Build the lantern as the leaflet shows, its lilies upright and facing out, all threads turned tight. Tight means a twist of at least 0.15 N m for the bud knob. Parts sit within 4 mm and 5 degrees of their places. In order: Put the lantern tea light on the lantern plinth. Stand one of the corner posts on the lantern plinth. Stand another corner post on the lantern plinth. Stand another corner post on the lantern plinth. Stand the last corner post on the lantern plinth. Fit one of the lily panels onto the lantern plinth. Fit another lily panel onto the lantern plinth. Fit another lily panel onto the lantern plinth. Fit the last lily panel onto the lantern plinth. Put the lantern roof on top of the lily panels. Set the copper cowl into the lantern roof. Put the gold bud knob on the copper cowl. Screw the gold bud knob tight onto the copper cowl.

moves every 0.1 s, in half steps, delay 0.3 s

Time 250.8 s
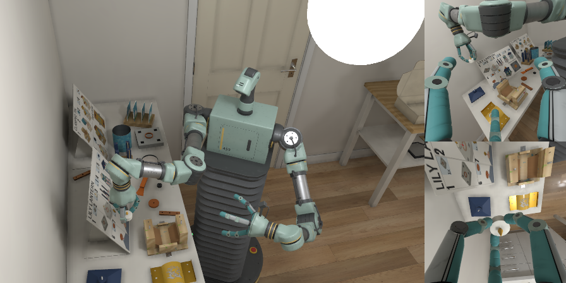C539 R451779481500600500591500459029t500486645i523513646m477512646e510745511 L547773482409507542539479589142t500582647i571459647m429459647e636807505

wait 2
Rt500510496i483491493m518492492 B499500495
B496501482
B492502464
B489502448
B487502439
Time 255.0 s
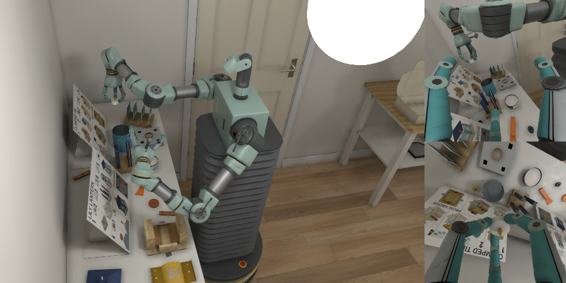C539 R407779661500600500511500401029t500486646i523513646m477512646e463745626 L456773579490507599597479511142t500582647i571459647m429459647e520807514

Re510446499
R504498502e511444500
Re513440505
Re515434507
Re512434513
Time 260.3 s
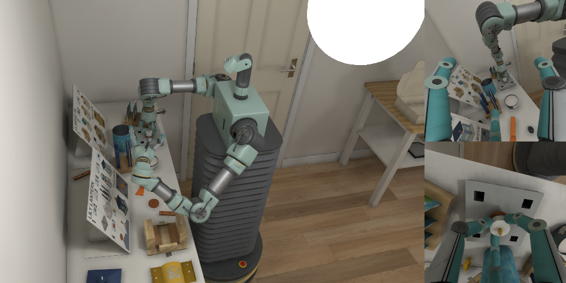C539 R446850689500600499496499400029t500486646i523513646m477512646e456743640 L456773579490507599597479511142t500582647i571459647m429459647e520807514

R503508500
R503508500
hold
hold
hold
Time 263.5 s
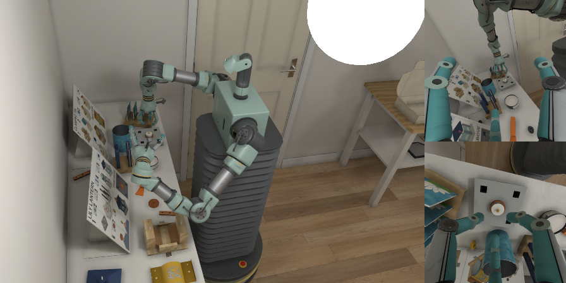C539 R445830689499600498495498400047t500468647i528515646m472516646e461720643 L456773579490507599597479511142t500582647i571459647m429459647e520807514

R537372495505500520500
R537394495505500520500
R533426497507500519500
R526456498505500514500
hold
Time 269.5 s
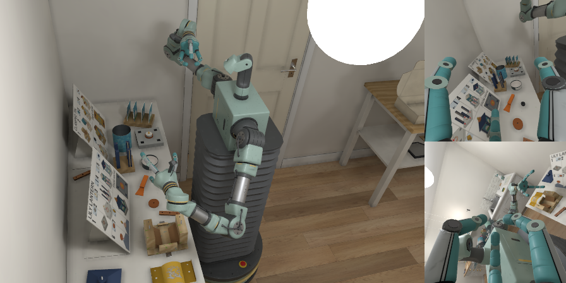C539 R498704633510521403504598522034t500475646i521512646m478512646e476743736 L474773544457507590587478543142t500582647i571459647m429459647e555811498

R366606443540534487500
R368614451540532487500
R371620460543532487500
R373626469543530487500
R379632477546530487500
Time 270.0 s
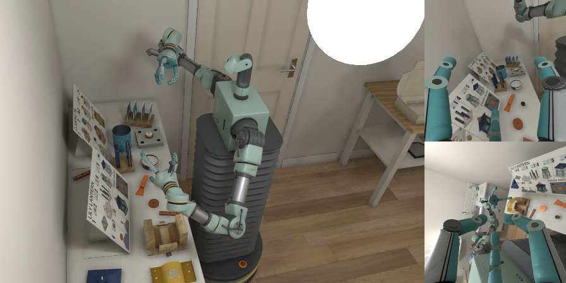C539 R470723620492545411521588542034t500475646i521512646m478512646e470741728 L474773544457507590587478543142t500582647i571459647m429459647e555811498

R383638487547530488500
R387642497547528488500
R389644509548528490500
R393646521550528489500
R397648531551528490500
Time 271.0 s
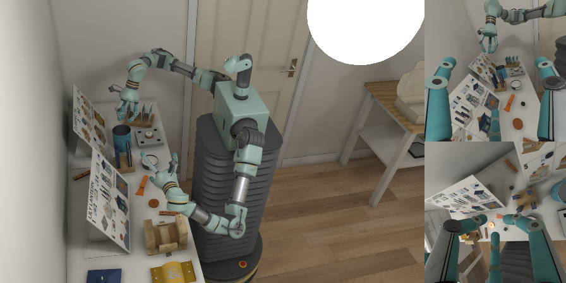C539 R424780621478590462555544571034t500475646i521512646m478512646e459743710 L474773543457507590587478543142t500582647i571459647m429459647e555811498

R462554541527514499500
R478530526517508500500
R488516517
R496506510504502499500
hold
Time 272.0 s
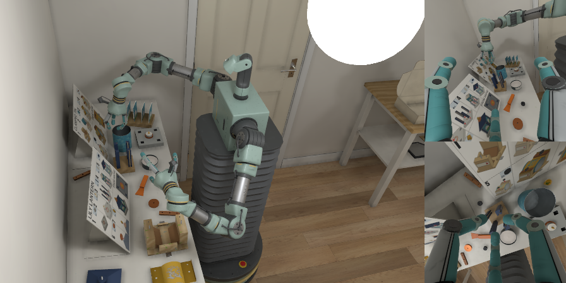C539 R410800633479597493567520571034t500475646i521512646m478512646e455744700 L474773543457507590587478543142t500582647i571459647m429459647e556811498

hold
hold
L506496503
L506494503
hold
L503496503
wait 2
R501500501497518497500
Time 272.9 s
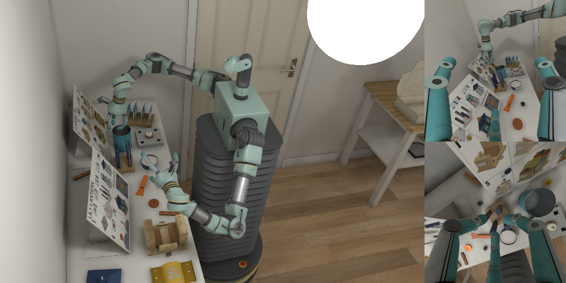C539 R410800633479597493567520571034t500475646i521512646m478512646e455744700 L474773544457507590587478543142t500582647i571459647m429459647e556811498

R501504501494538494500
R501512501488568490500
R501518501485592487500
R501522501483608483500
R501524501485616481500
R501526501486620483500
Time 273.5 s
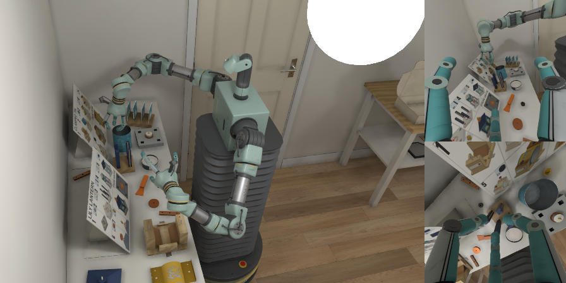C539 R410801632481598494582519554034t500475646i521512646m478512646e454745699 L474773544457507590587478543142t500582647i571459647m429459647e556811498

R501528501489620483500
R501532501490622484500
R501534501493622484500
R501540501495622486500
R501544501496620487500
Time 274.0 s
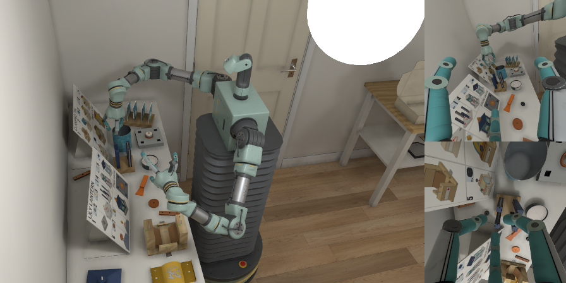C539 R410807632489599497597510480034t500475646i521512646m478512646e453751696 L474773544457507590587478543142t500582647i571459647m429459647e556811498

R501550501497610489500
R501552501499596490500
R501550501500572492500
R503544503500548494500
R503530503500528497500
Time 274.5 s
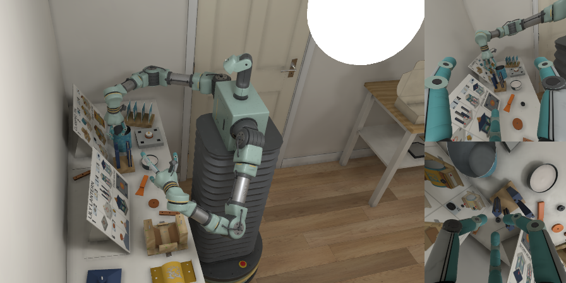C539 R410815632497600499555501416034t500475646i521512646m478512646e452759692 L474773544457507590587478543142t500582647i571459647m429459647e556811498

R503518503
hold
hold
hold
R501498501
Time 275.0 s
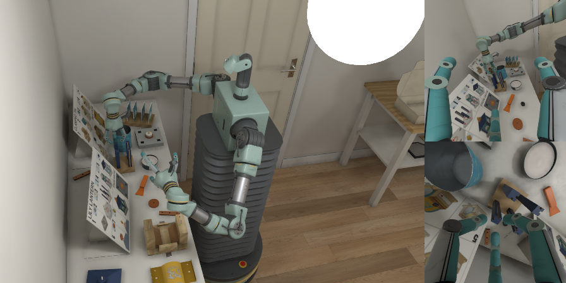C539 R410823633500600500529500404034t500475646i521512646m478512646e452766690 L474773544457507590587478543142t500582647i571459647m429459647e556811498

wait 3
R504504502
R504510502500498500500
R504520502
R503530503
R503546503
R503560503
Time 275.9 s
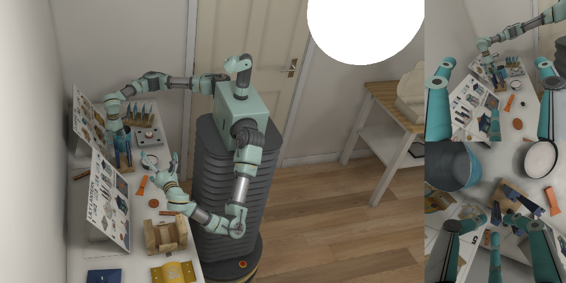C539 R410824632500600500529500404034t500475646i521512646m478512646e452767690 L474773544457507590587478543142t500582647i571459647m429459647e556811498

R501578501
R503590503
R503590503t500503499i496498499m504498499
R503582503t500501500i499500500m501500500
R501562501t500504499i496498499m504498499
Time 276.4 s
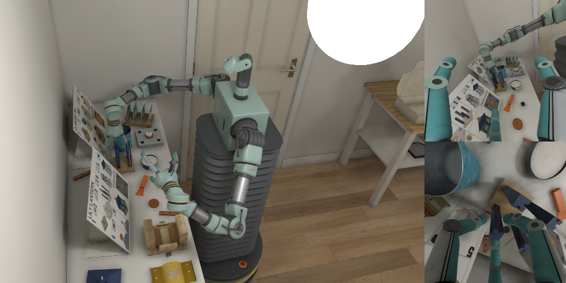C539 R410835632500600500530500405034t500475646i521512646m478512646e453772689 L474773544457507590587478543142t500582647i571459647m429459647e556811498

R501546501t500502501i499499501m501499501
R501528501t500504501i497498501m502498501
R503518503t500503501m502498501
R503508503t500505500i496498500m504498500
Rt500506500i495497500m505498500
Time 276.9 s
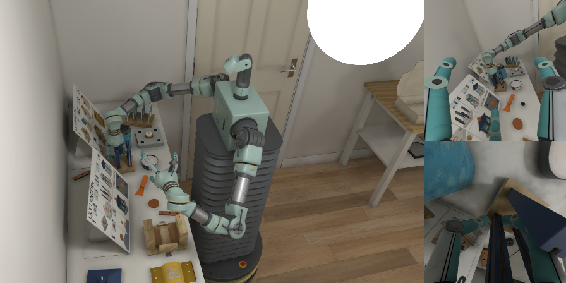C539 R410849633500600500530500405027t500478646i518511646m481511646e455781687 L474773544457507590587478543142t500582647i571459647m429459647e556811498

R501500501t500506500m505498500
Rt500506500i500500499m500500499
Rt500506500m500500499
Rt500502499i495498498m505498498
Rt500506496i488493495m512494495
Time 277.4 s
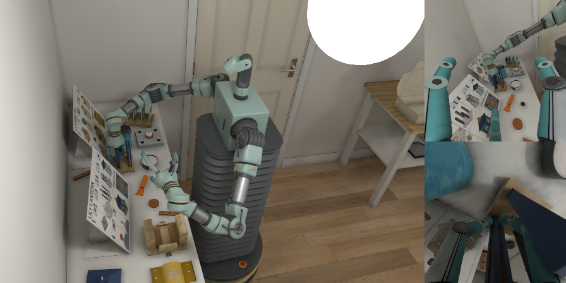C539 R410851633500600500530500405017t500486647i515508648m484509647e456782687 L474773544457507590587478543142t500582647i571459647m429459647e556811498

Rt500511493i482490491m517491491
R504494502t500513493i481490490m518491490
R503474503i482492490
R501444501
R501400501
R504364504t500511494
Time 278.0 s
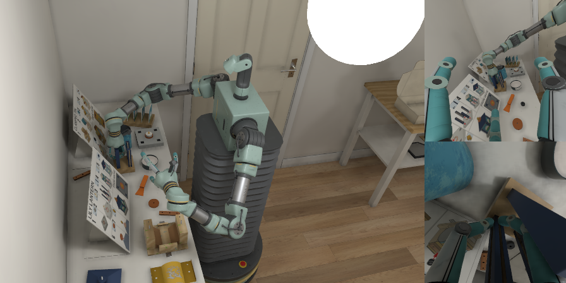C539 R410851633500600500530500405013t500489646i514506646m485507646e456782686 L474773544457507590587478543142t500582647i571459647m429459647e556811498

R515346519500500503500
R527348537500500508500
R547374561497500523500i481494491m518493491
R559404579493500534500
R573436597492500541500
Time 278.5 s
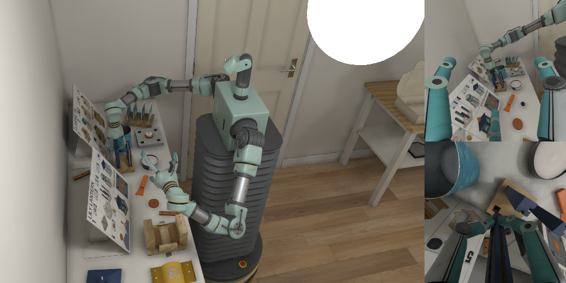C539 R410833633500600500530500405012t500490646i514506646m486507646e453772690 L474773544457507590587478543142t500582647i571459647m429459647e556811498

R582460612493498537500
R589490622498498518500
R589520625503498486500i481495490m519493490
R581556614507498463500
R568590598507498455500
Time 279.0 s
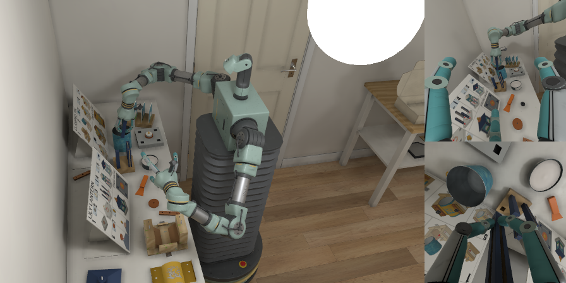C539 R420815648479598497529503404011t500491646i514506647m485507646e461764714 L474773544457507590587478543142t500582647i571459647m429459647e556811498

R552614575505498462500
R535622552
R522610529
R514586514
R508558506t500509495i481495490m520494490
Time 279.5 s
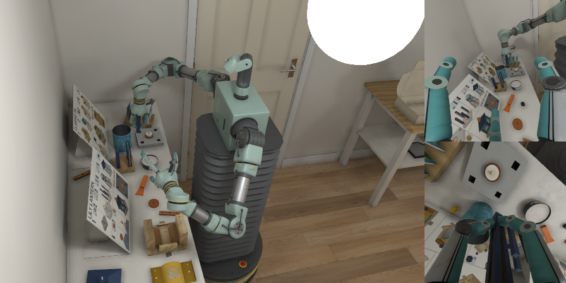C539 R435826669495600499531501405011t500491645i514506647m485507646e473767731 L474773544457507590587478543142t500582647i571459647m429459647e555811498

R504534502
R503518500
hold
hold
Rt500508495i480496490m519494490
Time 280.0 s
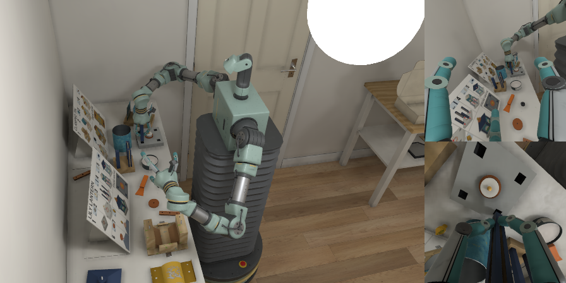C539 R438843673500600500531500405011t500491645i514506647m486507646e475775732 L474773544457507590587478543142t500582647i571459647m429459647e556811498

hold
hold
hold
hold
hold
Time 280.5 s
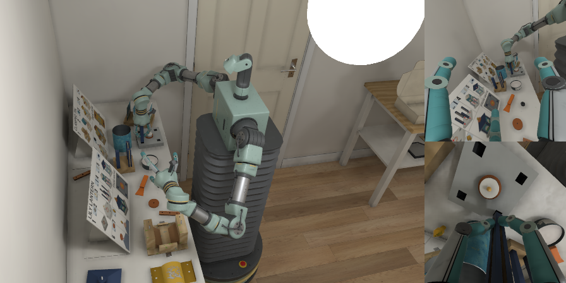C539 R438844673500600500531500405011t500491645i513507647m485507646e476775732 L474773544457507590587478543142t500582647i571459647m429459647e556811498

hold
R500496500
Rt500507496m520495490
hold
R501496499
Rt500506497i479497489
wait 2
R504500499504500502500
R504504499507498502500
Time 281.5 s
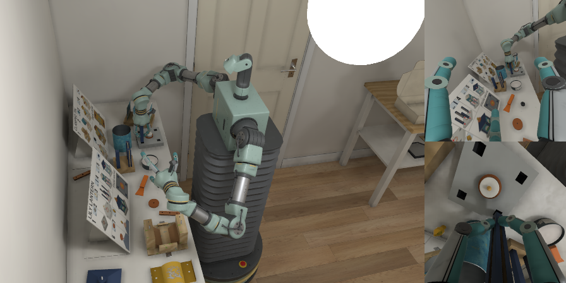C539 R437844672500600500531500405011t500491645i513507647m485508646e475775732 L474773544457507590587478543142t500582647i571459647m429459647e556811498

R504506499
R504508499
R503508500
R503510500
R503512500t500505497
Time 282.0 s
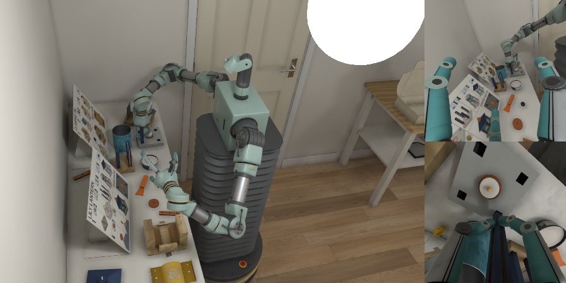C539 R438845672499600502532503405011t500491645i513507647m485508646e475776731 L474773544457507590587478543142t500582647i571459647m429459647e556811498

R503516500
R503518500m521495489
R503520500
R503516500t500505498
R503512500
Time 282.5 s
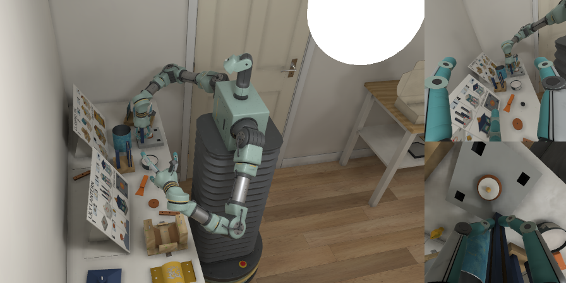C539 R438847672499600503532503405011t500491645i513507647m485508646e475777730 L474773544457507590587478543142t500582647i571459647m429459647e556811498

hold
hold
hold
hold
Rt500503498i489497495m511497495
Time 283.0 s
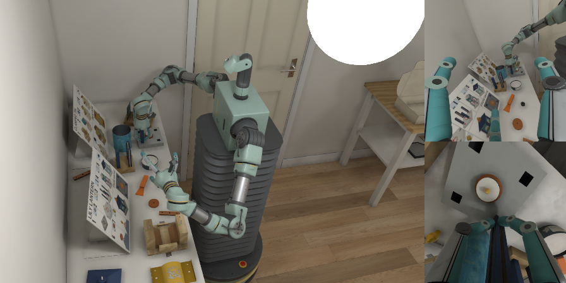C539 R438850672499600503532503405011t500491645i513507647m485508646e475778730 L474773544457507590587478543142t500582647i571459647m429459647e555811498

Rt500501500i499500500m501500500
Rt500498500i501501500m499501500
Rt500497500i502502500m498502500
Rt500496500i503502500m497502500
Rt500490500i506505499m494504499
Rt500490501m494504500
Rt500492501i503503500m498502500
hold
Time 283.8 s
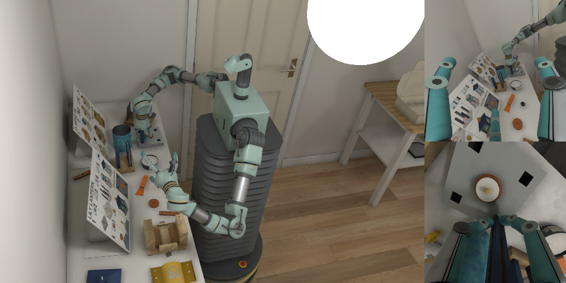C539 R438850672499600503532503405018t500487646i516508647m483509647e475779730 L474773544457507590587478543142t500582647i571459647m429459647e556811498

hold
Rt500499500
hold
R501484501
R501460501
R500420500
R500378500
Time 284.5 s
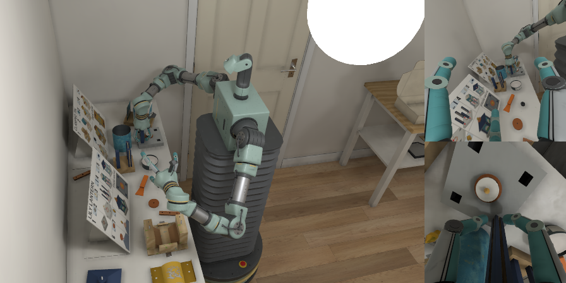C539 R438850672499600503532503405032t500476647i521512647m479512647e475779730 L474773544457507590587478543142t500582647i571459647m429459647e555811498

R500348497t500499500i501500500m499501500
R499334490
R491352464497500511500
R478390422494502531500
R462434382491504534500
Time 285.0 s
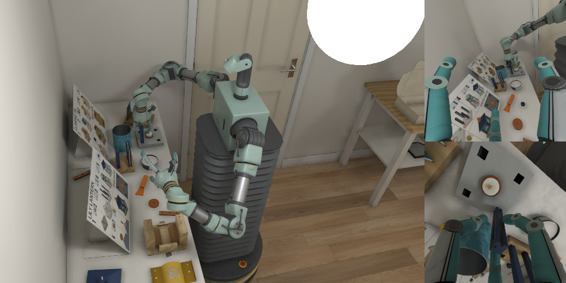C539 R438835672499600503532503405032t500476647i521512647m479512647e474771732 L474773544457507590587478543142t500582647i571459647m429459647e555811498

R450470354492504518500
R446498353496504496500
R448522367501504475500
R460534397502504470500
R476540434
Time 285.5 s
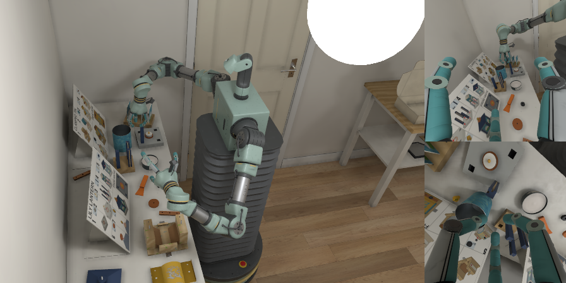C539 R432815657485599499530504405034t500475647i522512647m478513647e466764723 L474773544457507590587478543142t500582647i571459647m429459647e555811498

R490534466
R499526487
R502514496500500500500
hold
hold
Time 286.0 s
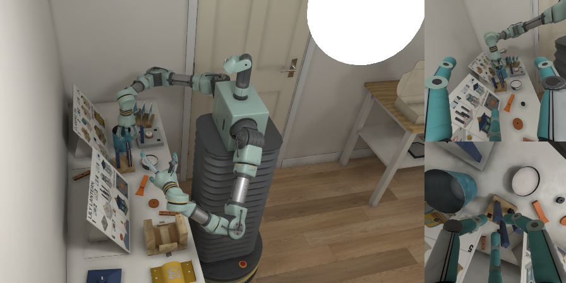C539 R425821638499600500528500404034t500475647i522512647m478513647e456767702 L474773543457507590587478543142t500582647i571459647m429459647e556811498

hold
hold
hold
hold
hold
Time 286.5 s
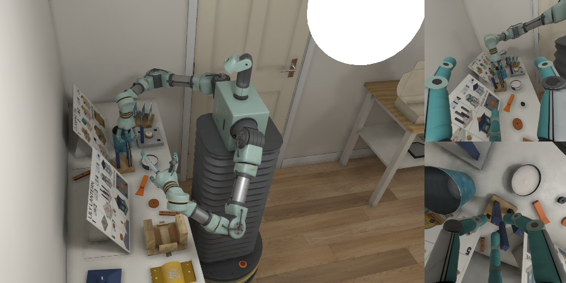C539 R425823637500600500528501404034t500475647i522512647m478513647e456768700 L474773544457507590587478543142t500582647i571459647m429459647e556811498

hold
R501502501499498499500
R500508503
R500520503
R501530501499498499500
R501546501
R503560500
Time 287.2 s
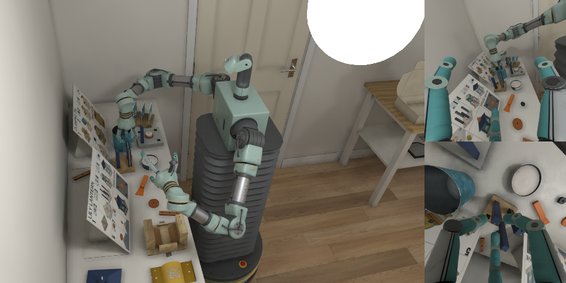C539 R424824637500600500529500404034t500475647i522512647m478513647e456769700 L474773544457507590587478543142t500582647i571459647m429459647e556811498

R504578502
R501590501t500501500i499500500m501500500
R503590503m501499500
R503582503
R503562503
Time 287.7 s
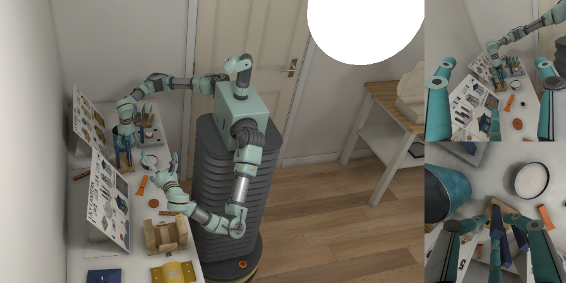C539 R425835637501600500530499405034t500475647i522512647m478513647e457774700 L474773544457507590587478543142t500582647i571459647m429459647e556811498

R501546501t500504500i496498500m503498500
R501528501t500505500i495497500m504498500
R503518500t500505500m504498500
R503510500t500505500i495497500m504498500
Rt500505500i495497500m504498500
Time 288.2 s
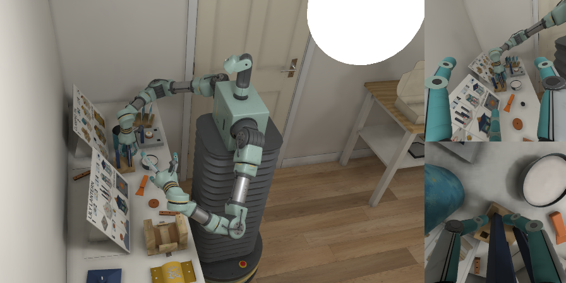C539 R424849637501600500530499405029t500478647i519511647m480511647e459783699 L474773544457507590587478543142t500582647i571459647m429459647e556811498

Rt500505500i495497500m504498500
Rt500505500i500500499m500500499
Rt500505500m500500499
Rt500502499i493497497m505497498
Rt500506496i486493494m512494495
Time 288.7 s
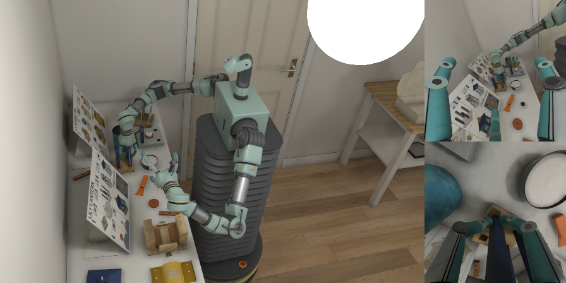C539 R425851637501600499530499405017t500486647i515508648m484509647e459785698 L474773544457507590587478543142t500582647i571459647m429459647e556811498

Rt500511493i481490490m518491491
R501494501t500512493i481490489m518491490
R501472501i482491490m518492491
R503444503
R503402509501500501500
R504372518i481493490
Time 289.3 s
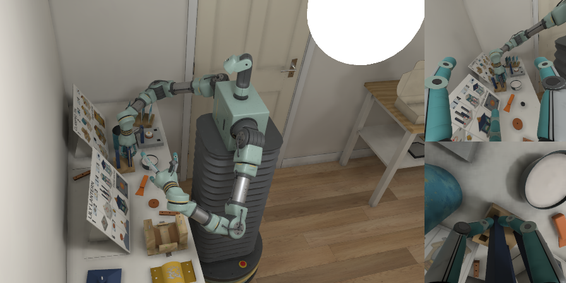C539 R425851637501600500530499405013t500488646i514506646m485507646e459785698 L474773544457507590587478543142t500582647i571459647m429459647e556811498

R507356540501500510500
R515358565498500521500
R525374593495500538500
R532392615495500549500
R542414631497500549500
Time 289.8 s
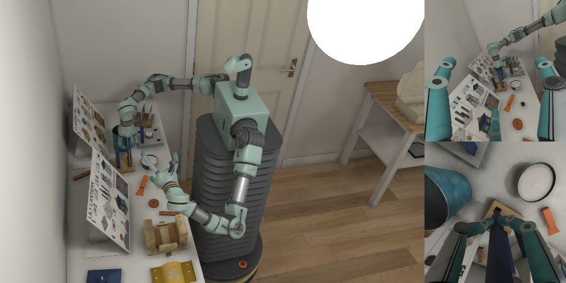C539 R425834639499600500530500405012t500489646i514506646m485507646e457775702 L474773544457507590587478543142t500582647i571459647m429459647e556811498

R550434640500500541500m518494490
R560456644506500524500
R566474645508500509500
R570494643507500487500
R574514639502500468500
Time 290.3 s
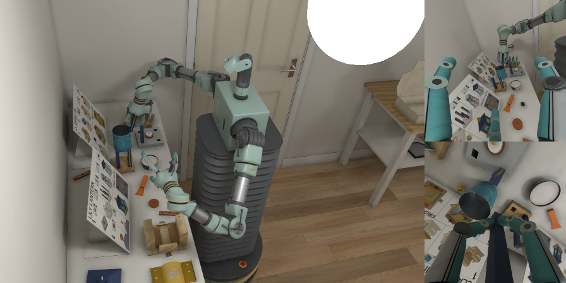C539 R430814660472596498529506404012t500489646i514506646m485507646e469764728 L474773544457507590587478543142t500582647i571459647m429459647e556811498

R576538632498498452500
R573562621496498446500i480494490
R564590599497498456500
R552614575498500469500
R534624548
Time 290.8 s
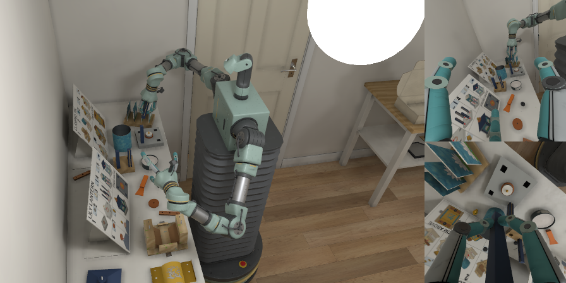C539 R443813688479598501530507405012t500489645i514506646m485507646e490760748 L474773544457507590587478543142t500582647i571459647m429459647e555811498

R521618525t500510495m519494490
R510594510
R506568503
R504542502
R503522500
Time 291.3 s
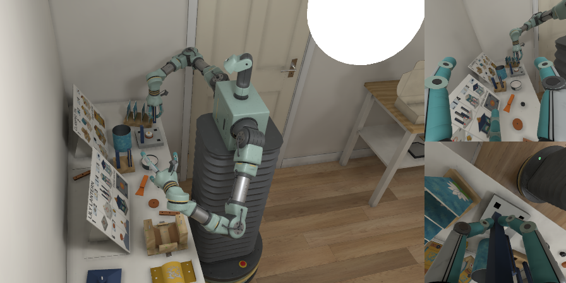C539 R452834702500600499531499405012t500489645i514507647m485507646e499761753 L474773544457507590587478543142t500582647i571459647m429459647e555810498

R504510499
hold
hold
hold
hold
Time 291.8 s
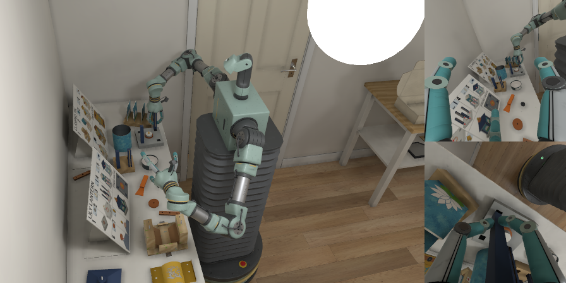C539 R453844702500600499531499405012t500489645i514507647m485507646e499764753 L474773544457507590587478543142t500582647i571459647m429459647e555810498

hold
Rt500509495i480494490m519495490
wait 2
R503500497503500500500
R504504496
R504506493
R504504496503502500500
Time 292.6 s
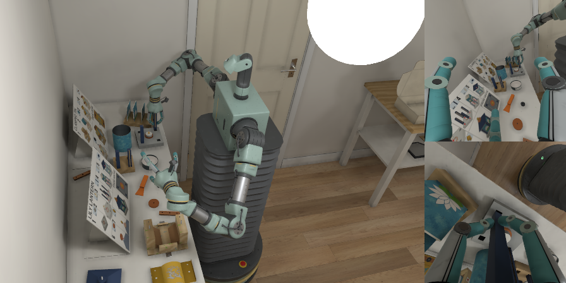C539 R453844702500600499531499405012t500490645i514507647m486508646e499764753 L474773544457507590587478543142t500582647i571459647m429459647e555810498

hold
hold
hold
hold
hold
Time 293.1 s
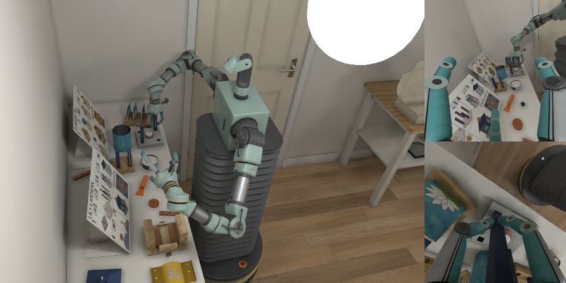C539 R453845702500600501530501405012t500490645i514507647m486508646e498765752 L474773544457507590587478543142t500582647i571459647m429459647e555810498

hold
Rt500508496i479495490m520495490
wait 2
R501500499
hold
R503504500
R503506500
R503512500
R501516499
R501518499e493504496
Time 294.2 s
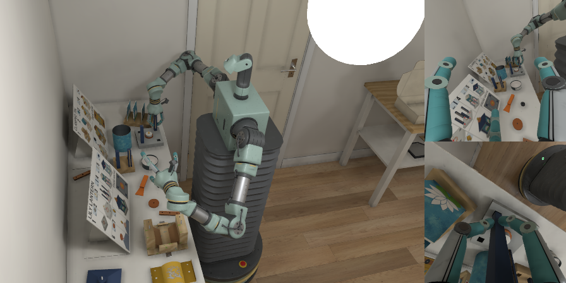C539 R453846701500600501530501405012t500490645i514507647m486508646e497765752 L474773544457507590587478543142t500582647i571459647m429459647e555810498

R501518499e493504496
R503516500e493502496
R503512500t500507497i479495489
hold
R501502499
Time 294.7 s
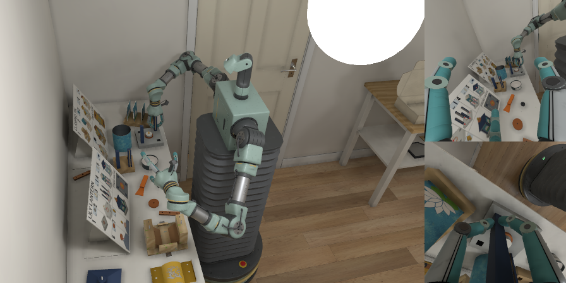C539 R453849702501600501530501405012t500490645i514507647m486508646e497766751 L474773544457507590587478543142t500582647i571459647m429459647e556810498

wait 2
Rt500505497i484495492m515495492
Rt500502499i494499498m505499498
Rt500499500i501500500m499500500
Rt500498500i502501500m498501500
Rt500497500i502502500m498502500
Rt500496500i503503500m497503500
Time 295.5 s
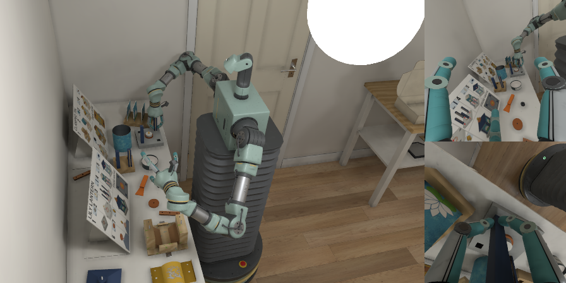C539 R453850701501600501530501405014t500489646i515507647m484509647e496767751 L474773544457507590587478543142t500582647i571459647m429459647e556810498

Rt500490500i506505499m494504500
Ri504504499m496502500
Rt500493501m498501500
Ri501501500
hold
hold
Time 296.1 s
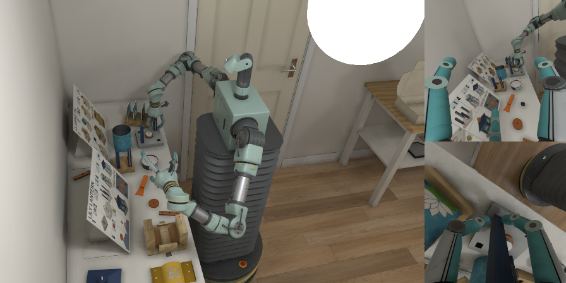C539 R453851701500600501530501405030t500479646i520511647m479512647e496767751 L474773544457507590587478543142t500582647i571459647m429459647e556810498

R503494500
R504474502
R503444500
R501402501
R503368500t500499500
R500346497500498500500
